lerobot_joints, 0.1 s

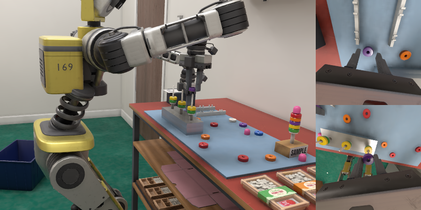R joints 112 28 -101 108 108 -84 55, 386 -72 180, -1 0 -100, 36 -93 0, 31. L joints 89 32 -102 85 91 -77 39, 498 151 39, 0 0 -100, -24 -97 0, 44. Torso joints 365. Base. Camera -208 -993 386, 43 87 -25, 90 -43 4
{"right_j1.pos": 111.8, "right_j2.pos": 28.4, "right_j3.pos": -101.5, "right_j4.pos": 108.2, "right_j5.pos": 108.2, "right_j6.pos": -83.5, "right_j7.pos": 55.5, "right_grip.pos": 28, "left_j1.pos": 89.1, "left_j2.pos": 31.9, "left_j3.pos": -102.1, "left_j4.pos": 84.7, "left_j5.pos": 90.6, "left_j6.pos": -77.5, "left_j7.pos": 38.8, "left_grip.pos": 40, "t1.pos": 365.2, "forward.pos": 0.0, "left.pos": 0.0, "turn_left.pos": 0.0}

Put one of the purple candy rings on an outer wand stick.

{"right_j1.pos": 110.6, "right_j2.pos": 28.4, "right_j3.pos": -102.2, "right_j4.pos": 108.8, "right_j5.pos": 106.8, "right_j6.pos": -82.4, "right_j7.pos": 56.0, "right_grip.pos": 23, "left_j1.pos": 88.0, "left_j2.pos": 31.5, "left_j3.pos": -103.0, "left_j4.pos": 84.0, "left_j5.pos": 89.8, "left_j6.pos": -75.9, "left_j7.pos": 38.7, "left_grip.pos": 40, "t1.pos": 365.3, "forward.pos": 0.0, "left.pos": 0.0, "turn_left.pos": 0.0}
